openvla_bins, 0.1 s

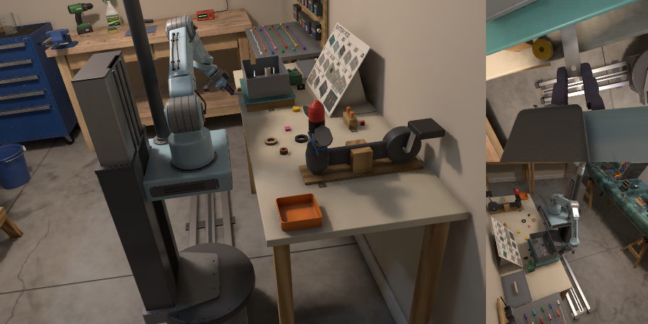R -55 -343 1906, 67 63 38, -1 52 -85, 18. Base. Camera 1539, -11 -85 -52

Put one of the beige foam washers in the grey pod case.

128 128 128 128 128 128 0 128 128 128
